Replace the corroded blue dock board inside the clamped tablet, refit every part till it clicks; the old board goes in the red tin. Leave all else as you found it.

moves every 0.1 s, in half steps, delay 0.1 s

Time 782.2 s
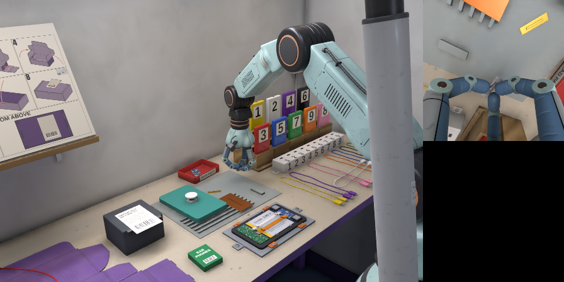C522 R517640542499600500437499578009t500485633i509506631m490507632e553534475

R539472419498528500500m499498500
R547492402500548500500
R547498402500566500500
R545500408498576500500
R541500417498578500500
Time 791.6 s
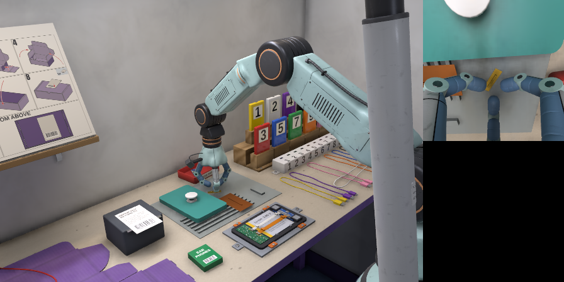C522 R495652529500600500485500599023t500480633i517510632m483510633e540542472

R500500500
hold
hold
R500508500
R500516500
R500518498
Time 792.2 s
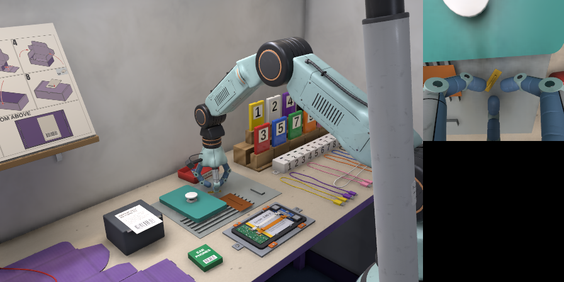C522 R495653529500600500485500599023t500480633i517510632m483510633e540542472

R500516498
R500512500
R500508500
R500504500
hold
hold
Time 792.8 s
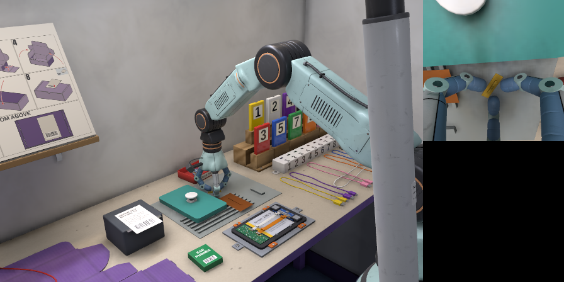C522 R495656529500600500485500599023t500480633i517510632m484510633e540544473

Rt500505500i496497500m504497500
hold
Rm504497500
Rt500500499i499499499m501499499
Rt500502498i496498497m504498497
hold
